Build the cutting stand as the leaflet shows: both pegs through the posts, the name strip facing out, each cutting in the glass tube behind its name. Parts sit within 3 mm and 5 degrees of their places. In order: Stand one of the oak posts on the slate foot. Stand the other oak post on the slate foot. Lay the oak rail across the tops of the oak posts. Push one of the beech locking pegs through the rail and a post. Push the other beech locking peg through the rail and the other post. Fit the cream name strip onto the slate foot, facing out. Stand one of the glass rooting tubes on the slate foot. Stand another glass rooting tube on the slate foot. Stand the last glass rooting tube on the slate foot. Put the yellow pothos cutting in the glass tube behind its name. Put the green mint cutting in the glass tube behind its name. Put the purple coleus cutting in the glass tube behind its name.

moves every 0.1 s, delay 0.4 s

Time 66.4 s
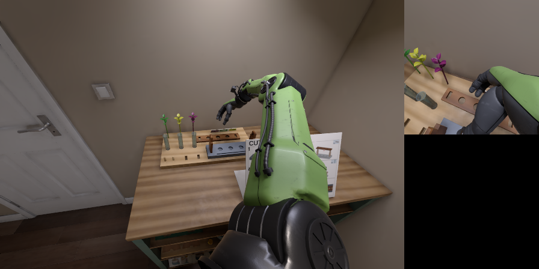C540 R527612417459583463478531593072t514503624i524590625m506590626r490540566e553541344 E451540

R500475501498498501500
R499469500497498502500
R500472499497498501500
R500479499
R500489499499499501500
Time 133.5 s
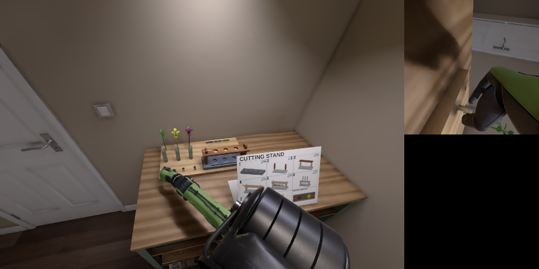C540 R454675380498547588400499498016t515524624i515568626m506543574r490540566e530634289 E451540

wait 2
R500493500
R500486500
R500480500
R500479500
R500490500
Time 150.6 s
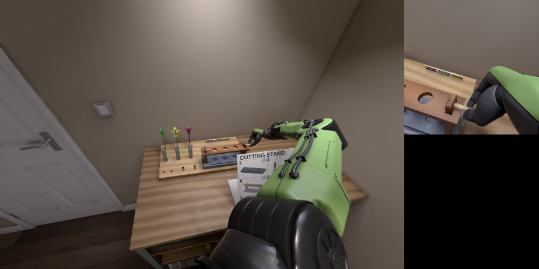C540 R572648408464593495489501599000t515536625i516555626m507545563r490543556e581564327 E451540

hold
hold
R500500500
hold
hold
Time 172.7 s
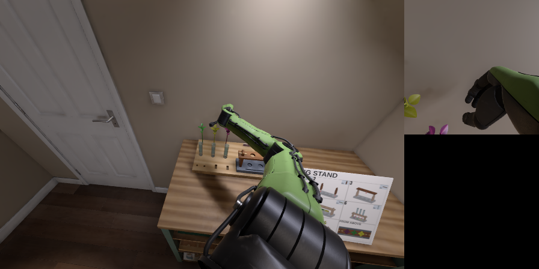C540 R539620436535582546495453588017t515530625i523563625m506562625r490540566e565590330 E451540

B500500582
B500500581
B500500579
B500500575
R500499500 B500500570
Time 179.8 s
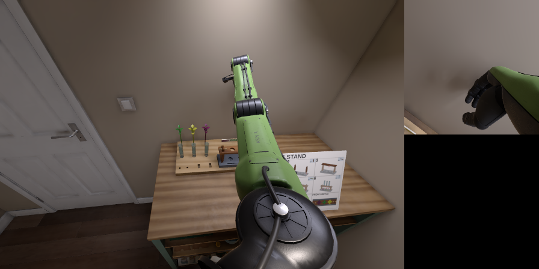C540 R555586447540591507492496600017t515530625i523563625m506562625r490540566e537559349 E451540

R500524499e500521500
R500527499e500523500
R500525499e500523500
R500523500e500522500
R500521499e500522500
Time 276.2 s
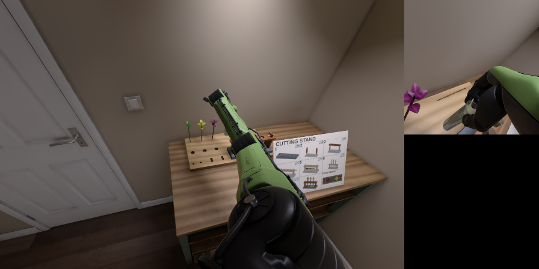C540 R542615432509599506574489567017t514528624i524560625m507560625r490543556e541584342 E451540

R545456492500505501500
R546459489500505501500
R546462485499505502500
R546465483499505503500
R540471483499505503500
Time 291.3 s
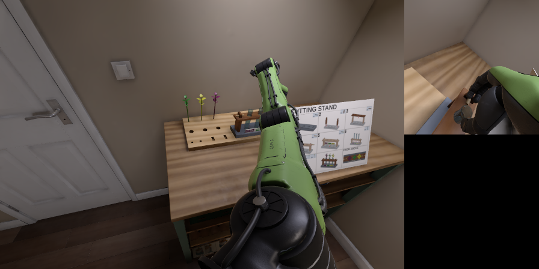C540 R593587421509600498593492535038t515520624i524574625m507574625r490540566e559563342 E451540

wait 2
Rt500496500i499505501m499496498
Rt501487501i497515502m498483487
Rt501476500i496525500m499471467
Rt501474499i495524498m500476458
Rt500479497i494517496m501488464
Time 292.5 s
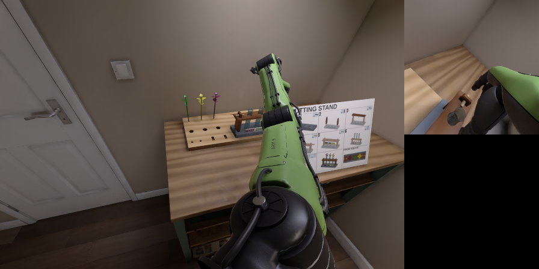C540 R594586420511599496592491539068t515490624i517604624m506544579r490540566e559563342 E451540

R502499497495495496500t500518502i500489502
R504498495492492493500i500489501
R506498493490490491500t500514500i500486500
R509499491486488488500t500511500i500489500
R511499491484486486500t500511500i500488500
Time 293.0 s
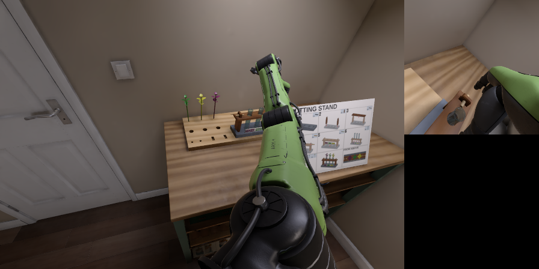C540 R594586420513599494591490541066t515493624i515603625m506544574r490540566e560563341 E451540

R512498491482485484500t500512500i500487500
R512496492481484484500t500510500i500488500
R512496493481485485500t500509500i500488500
R512496495482486485500t500501500i500499500
R511497497484488487500t500503499i500494499m500500499
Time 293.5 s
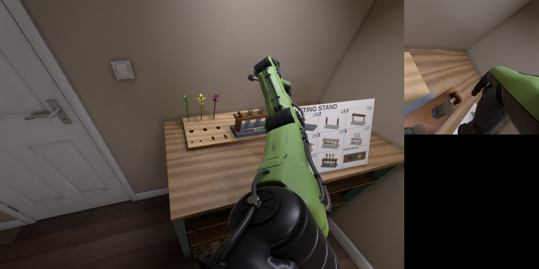C540 R599585415536590477577485562035t515514625i515583625m506544574r490540566e564565339 E451540

R509498498487491489500t500501500i500496500m499500500
R506498498491494492500t500504500
R503498499494496495500t500501500i499500500m500500501
R502498500t501508498i501493498m500500499r500500499
Rt500501500i500499500m500500501r500500501
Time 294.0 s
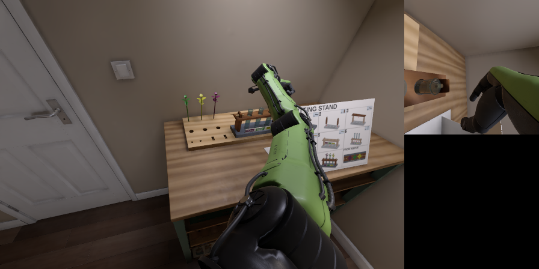C540 R606582412565567464555491583020t515523624i515571625m506544574r490540566e568565337 E451540

R500499500500500500500t500505499i501494499m500500499r500501500
Rt500508498i501491498m500500497r500501498
Rt501513497i502486496r500500497 B500500502
Rt500496501i499505501m500500502r500500501 B500500510
Rm500500502 B500500526
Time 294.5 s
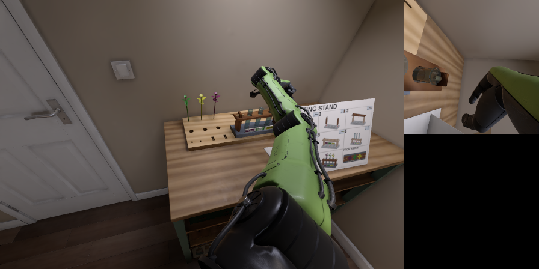C540 R608581412571560463550494586012t516528624i516566625m506544574r490540566e568565337 E451540

R498500500m500500502r500500502 B500500544
R496500500m500500501 B500500558
R496500500 B500500565
B500500565
B500500558
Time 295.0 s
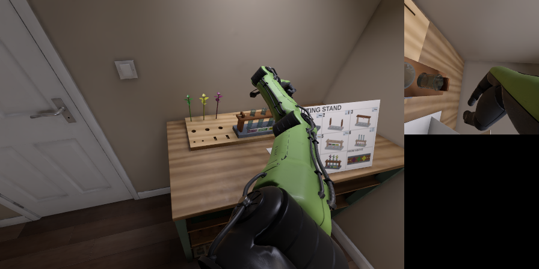C540 R608581412571560463550494586012t515528624i516566625m506544573r490541566e568565337 E451540

B500500547
B500500530
R502499500 B500500512
R503499499
R503500499
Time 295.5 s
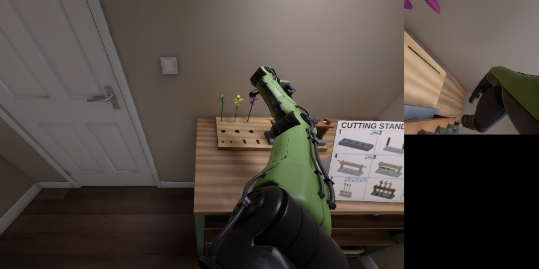C540 R608581412571559463550494586014t515526624i515567625m506543574r490540566e567566337 E451540

hold
hold
hold
R497499500503502500500
R494498500507503500500
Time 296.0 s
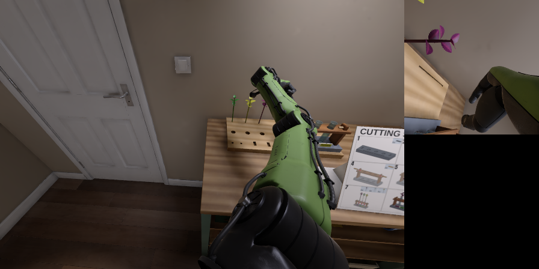C540 R608581412571559463550494586014t515526624i515567625m506543574r490540566e568565337 E451540

R488498501511505501500
R483500501516507502500
R477504502520509504500
R474508503523509505500
R472510504525509506500
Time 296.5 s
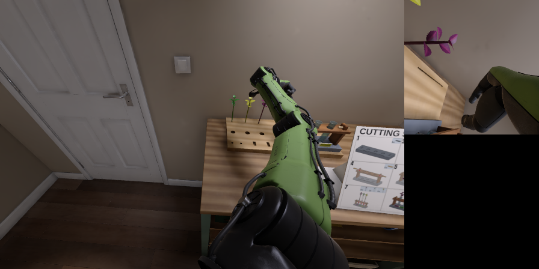C540 R606581412570562465553488584014t515526624i515567625m506544574r490540566e568566336 E451540

R473511504526509507500
R475510503526509507500
R478510503526509507500
R480509503526509506500
R482508502526508506500
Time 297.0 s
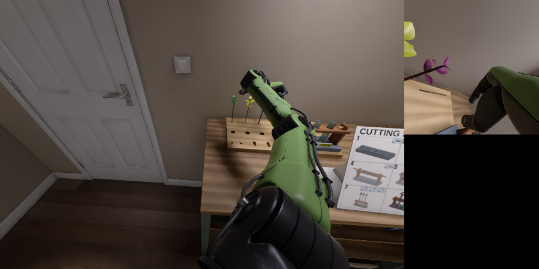C540 R593585414560578483567463565014t515526624i515567625m506544574r490540566e568569336 E451540

R483508502526507506500
R484508502526507507500
R485508501525507508500
R485509501525506508500
R485510501525505508500
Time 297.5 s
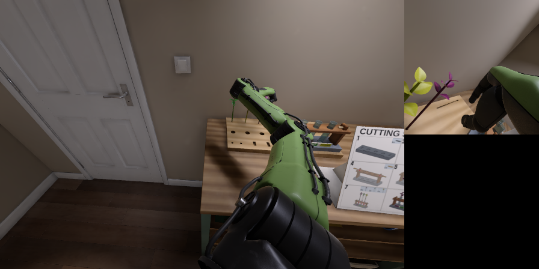C540 R582590417550585515580448531014t515526624i515567625m506544574r490540566e568573335 E451540

R486510500525505509500
R486511500525504510500
R486512500525504511500
R487512500524503513500
R488511501523503514500
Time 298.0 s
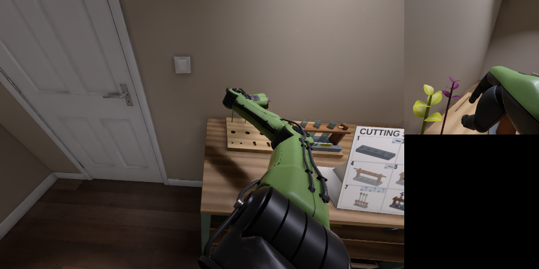C540 R573595419541577548589453499014t515526624i515567625m506544574r490540566e569577333 E451540

R490509504520502513500
R493506506516501511500
R497501509511500508500
R499498510507499506500
R500497507504499503500
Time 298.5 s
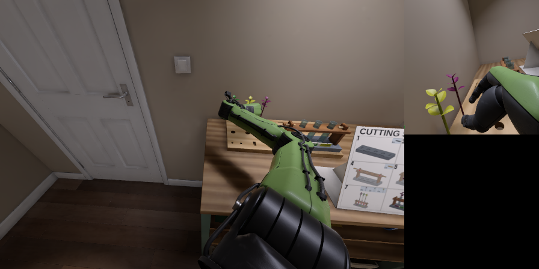C540 R566600421530557576595480477014t515526624i515567625m506544574r490540566e570581331 E451540

hold
hold
hold
R501500504499500501500
R502501510499499503500
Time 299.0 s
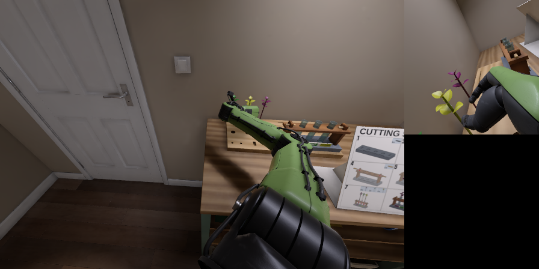C540 R565600425524548584597494476014t515526624i515567625m506544574r490540566e570581331 E451540

R503501514499498503500
R504500515500497503500
R504499514500497503500
R503500512
R501500507500498501500
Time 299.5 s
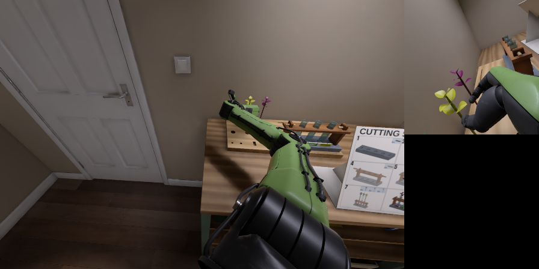C540 R566601429521550584597497477014t515526624i515567625m506544574r490540566e568582332 E451540

hold
R499499500500500500500
Rt500504500i500497500
Ri500496500
Rt500504500
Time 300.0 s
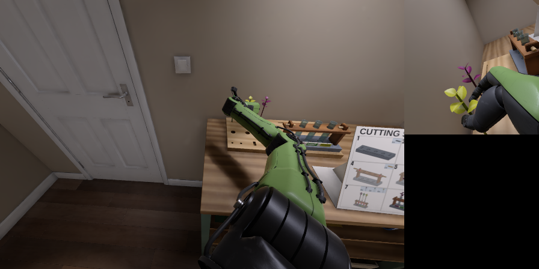C540 R567601434516550585598500481014t515526624i515567625m506544574r490540566e566583333 E451540

Rt500504500i500496500
Ri500496500
Rt499503500i500496500
Rt499503500i500496500
Rt499504500i500496500
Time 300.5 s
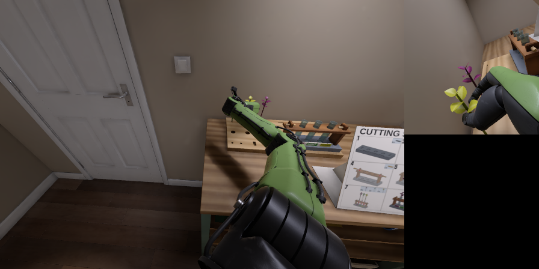C540 R567600434517551585598500481008t516531624i516563625m506543574r490540566e566583333 E451540

Rt500504500i500496500
Rt500504500i500495500
Rt500504500i500495500
Rt500504500i501495500
Rt500504500
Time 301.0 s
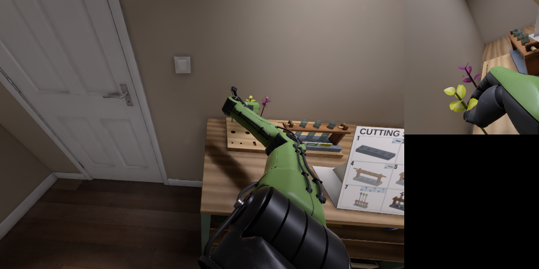C540 R567600434517551585598500481000t515536624i516557625m506543574r490540566e566583333 E451540

Rt500504500
Rt501504499i501494498m500500499r500500499
Rm500500497r500500497
Rt501505498i501493498
Rm500500497r500500497
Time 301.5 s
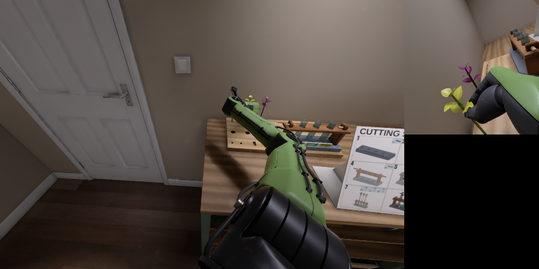C540 R567600434517551585598500481000t514540625i517553626m506543574r490540566e566583333 E451540

Rm500500497r500501498
Rr500501498
Rm500500498
hold
R500495500
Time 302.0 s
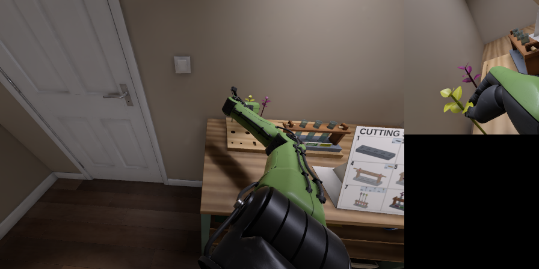C540 R567601434517551585598500481000t514540624i517551626m506544569r490541561e566583333 E451540

R500490500500501500500
R500485500500502500500
R499486499
R499487499
R500489500500501500500
hold
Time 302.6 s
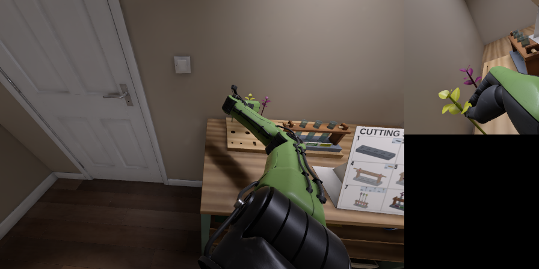C540 R567597434518551584598500479000t514540624i517551625m506544568r490541561e566581333 E451540

R500498499t501504499
hold
R500499500i500498499m500500501
R500500500t501504499r500500501
R500501499498500500500t501504499i500498499m500500502r500499501
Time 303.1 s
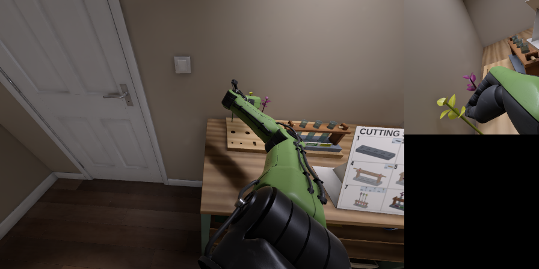C540 R567593433519551584598500478000t514541624i517549625m506544568r490541561e565580334 E451540

R500503498496500499500t501502500i500502501r500499502
R500504497495501499500t501499500i499506501m500500502r500499502
R500505497494501499500t502492500i498517503m500500503r500500503
R501504498494500499500t501487500i498515501m500500504r500500503
R501503500494499500500t501488500i498518501
R500503502495499500500i499511499
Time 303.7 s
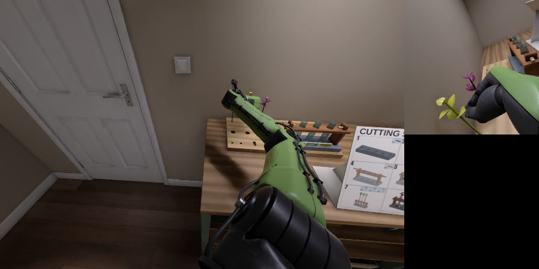C540 R567594433519554582598498478000t514540625i517549625m506544570r490541562e565581335 E451540

R500503502495499501500i499505499
R500502503495499501500i500500499
R500501503495498500500i500499499
R500501502496498500500
R500501502497499501500
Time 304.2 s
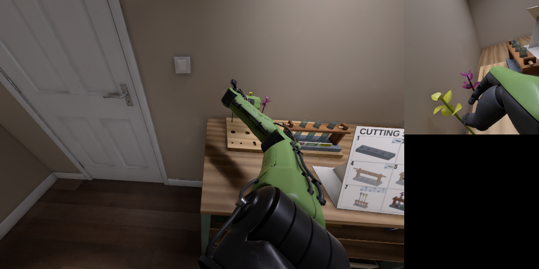C540 R567596433519562576598496479014t515527625i515568626m506544574r490540566e562582336 E451540

R499501501
hold
hold
hold
hold
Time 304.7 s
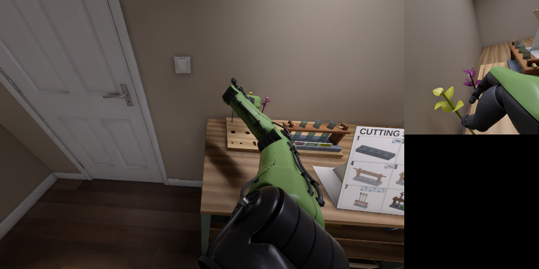C540 R567597434517568572598496481014t515526625i515567625m506544574r490540566e560582337 E451540

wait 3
R502499504500499500500
R502499508500497501500
R502499511500497502500
R502500511501497503500
R501500510501497502500
R501500508501497502500
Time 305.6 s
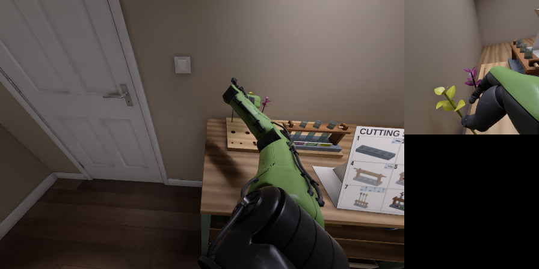C540 R568597436515568572598496483014t515526625i515567625m506544574r490540566e559581337 E451540

R501500505
R500500502
hold
hold
hold
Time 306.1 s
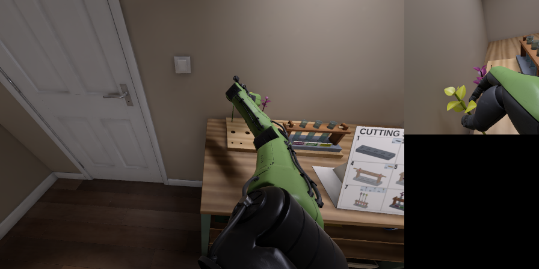C540 R568597440509567573599500487014t515526625i515567625m506544574r490540566e557581338 E451540

hold
Rt500506500i500496500
hold
Rt500506500i500495500
Rt500505500i500495500
Rt500505500i501495500
Rt500505500i501495500
Rt500505500i501495500
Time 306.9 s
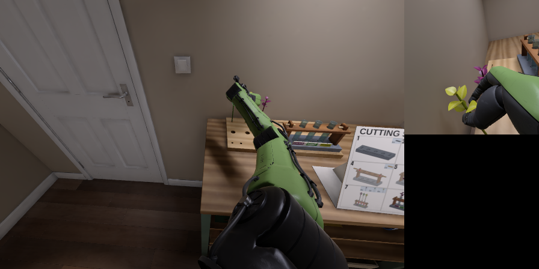C540 R568597441509567574599500488006t515532625i515563625m506544574r490540566e557581338 E451540

Rt500505500i500495500
Rt500506500i500495500
Ri501495500
Rt500505499i501496499m500500499
Rt500506498i501494498m500500497r500500498
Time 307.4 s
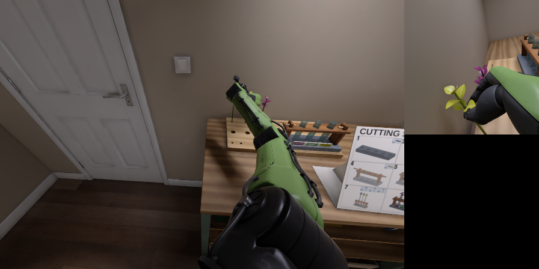C540 R568597441509567574599500488000t515538625i516556626m506544574r490540566e557581338 E451540

Rt500507498r500500497
Rm500500497
Rm500500497r500500497
Rm500500497r500501498
Rr500501498
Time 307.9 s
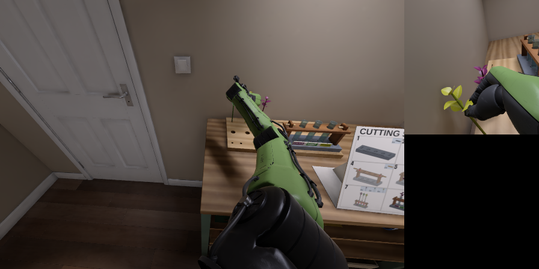C540 R568597441509567574599500488000t515542625i517553626m506544572r490540564e557581338 E451540

Rt501504498i501496498
Rt501498499i500501499m500500502r500499502
Rt500491500i499507500m500500505r500499504
Rt500489500i499509500m500500505r500499505
hold
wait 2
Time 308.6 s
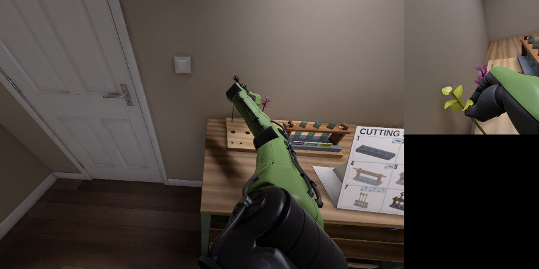C540 R568597441509567574599500488000t515540624i516555625m506544571r490540563e557581338 E451540

hold
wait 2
R501500500499500501500
R501500501498500501500
R501500502498500502500
R501501502498500502500
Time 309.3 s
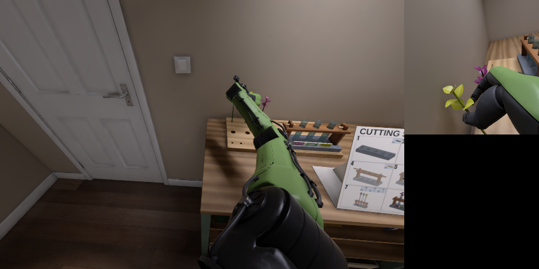C540 R568597441509567574599500488007t515531624i516562625m506544574r490540566e557581338 E451540

R501501502498500502500
R501500502498500502500
R501500502498500502500
R501500501498500502500
hold
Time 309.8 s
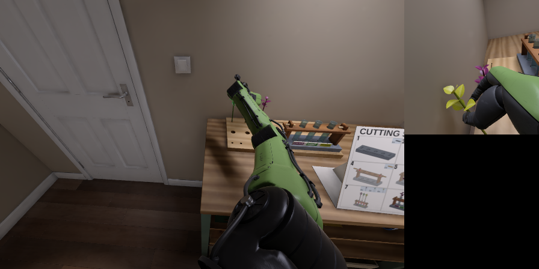C540 R569598442507570571599503487007t515531624i516562625m506544574r490540566e555580340 E451540

R500500500
hold
hold
hold
Rt500504500i500496500
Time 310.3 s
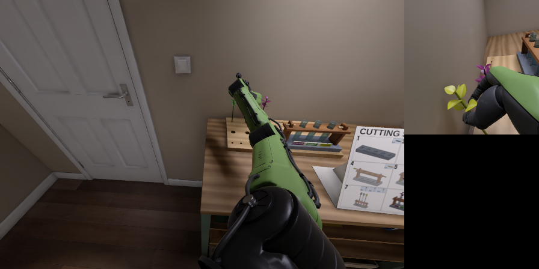C540 R569598442505572569599505487007t515531624i516562625m506544574r490540566e553579341 E451540

Rt500504499i500497499
Rt500505499i500496499m500500498r500500497
Rt500501500i500499500m500500501r499500500
Rt500502500i500497500m500500499r500500499
Rm500500497r500501498
Rt500501500i500499500m500500501r500500501
Rt500503499i500498499m500500499r500500499
Rt500499501i500502501m500500502r500499502
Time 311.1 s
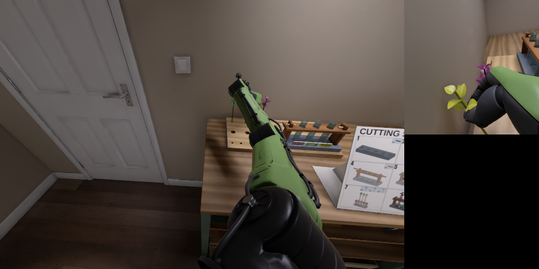C540 R569598442505572569599505487000t515536624i516558625m506544573r490540565e553579341 E451540

Rm500500501
Rt500499501
Rt500499500
hold
Rt500496500i499503500
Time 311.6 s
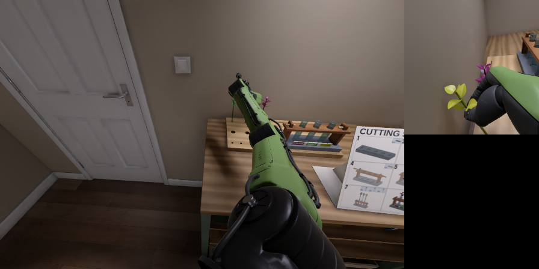C540 R569598442505572569599505487000t515536624i516558625m506544573r490540565e553579341 E451540

hold
hold
hold
hold
hold
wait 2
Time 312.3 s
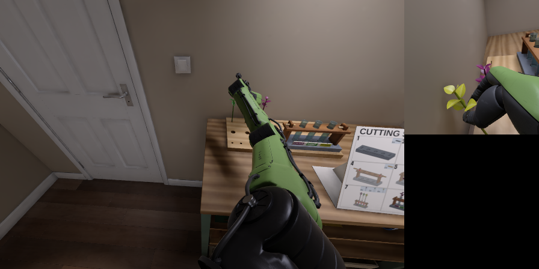C540 R569598442505572569599505487005t515532625i515561626m506544574r490540566e553579341 E451540

hold
R499500500501500499500
R499501499503501499500
R500501499504501499500
R500501499504501499500
R500501499504501499500
R499501499505501499500
R499502499505500499500
R499502499504500499500
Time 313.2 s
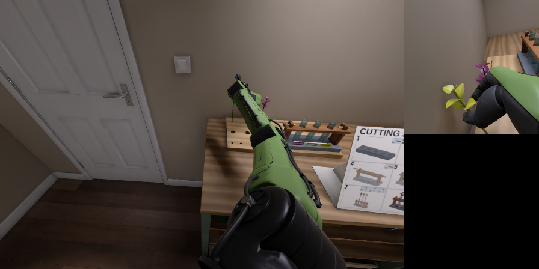C540 R569598442507568573599504486005t515532625i515561626m506544574r490540566e555580340 E451540

R500502499504501500500
R500501500504501500500
R500501500504500500500
R500501499503500499500
hold
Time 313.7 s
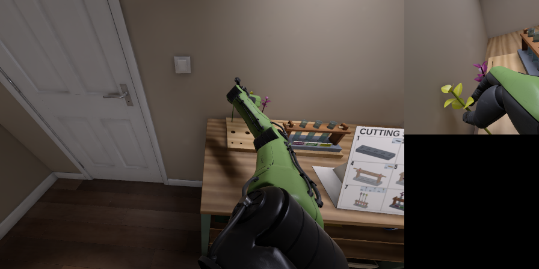C540 R569599442509562578599504485005t515532625i515561626m506544574r490540566e558582338 E451540

hold
hold
R499500501
R499500502500499501500t500506500i501495500
Rt500507500i501494500
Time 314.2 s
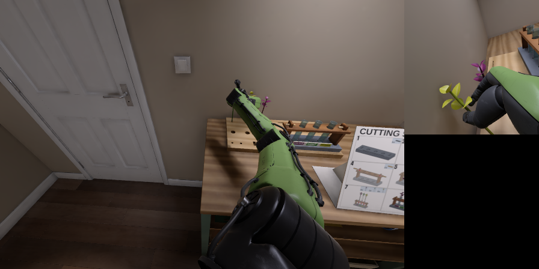C540 R569599442509559580599504486005t515532625i515561626m506544574r490540566e559582337 E451540

Ri501494500
Rt500506500i500494500
Rt500502499i500496499
Rt501505498i501494498m500500499r500501499
Rm500500497r500501498
Rt501508498i501494498r500500497
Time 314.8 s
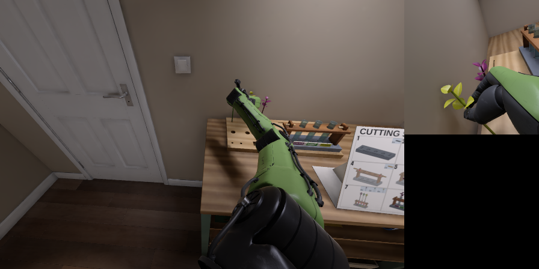C540 R569599442508559580599505486000t515538625i516556626m506544574r490540566e559582337 E451540

Rt500507498m500500497r500500497
Rm500500497
hold
R500498499
R499494498500500499500
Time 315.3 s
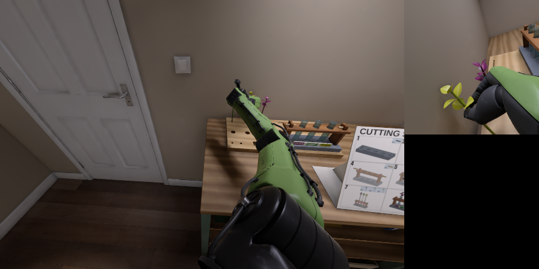C540 R569599442508559580599505486000t515538625i516555626m506544571r490540562e559582337 E451540

R499491498i501493498m500500499r500501499
R500490499
R500490500
R500490500
R500492500
hold
